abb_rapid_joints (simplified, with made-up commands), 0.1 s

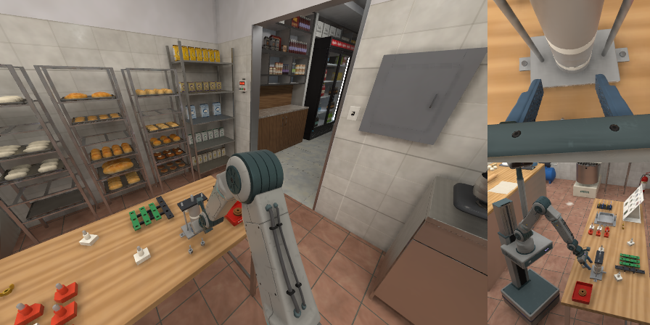R joints -5 30 13 121 -6 -9 -4, 599 177 65, 58 27 -77, 42 -91 -1, 63. Torso joints 497. Base. Camera 10 125 697, 85 -24 -46, -27 -96 0
MoveAbsJ [-5.1,29.9,12.8,120.5,-6.4,-8.8,-3.9], v10, fine, tool0;
g_MoveTo 62.6;
Set_torso [497.2];
Set_base [0.0,0.0,0.0];

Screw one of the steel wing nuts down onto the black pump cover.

MoveAbsJ [-10.8,30.1,8.8,111.3,-4.9,20.8,-2.9], v400, fine, tool0;
g_MoveTo 41.6;
